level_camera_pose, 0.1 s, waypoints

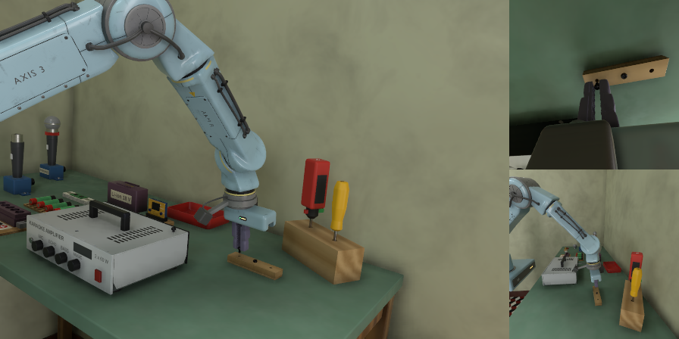R -1 308 829, 8 99 11, 82 0 -58, 8. Base. Camera 352, 2 18 98, 100 -10 0
R500577457508599511582500442008 B500500500

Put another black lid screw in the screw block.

R500578458508599511581500442005
